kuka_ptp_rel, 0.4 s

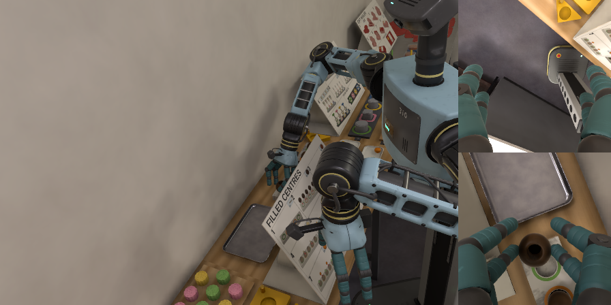R joints 74 76 -102 129 -128 44 -58, 430 -208 945, 42 28 -86, 56 -83 0, 35, tips 19 -26 131, 19 26 131, -19 27 131, -19 -27 131. L joints 152 75 -128 106 110 -108 119, 394 380 1225, 0 0 -100, 0 -100 0, 112, tips 19 66 131, 19 -66 131, -19 -66 131, -19 66 131. Torso joints 785. Base. Camera 529 830 1823, 3 -83 -56, -98 9 -19

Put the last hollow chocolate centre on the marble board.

R: PTP_REL {A1 -2.51, A2 3.80, A3 -0.83, A4 0.20, A5 -2.66, A6 -3.22, A7 0.52}
R: GRIP(35.4)
R: SET_middle({middle_x 0.0, middle_y -1.1, middle_z -0.7})
L: PTP_REL {A1 -0.11, A2 -0.13, A3 -0.03, A4 -0.14, A5 0.01, A6 0.10, A7 -0.07}
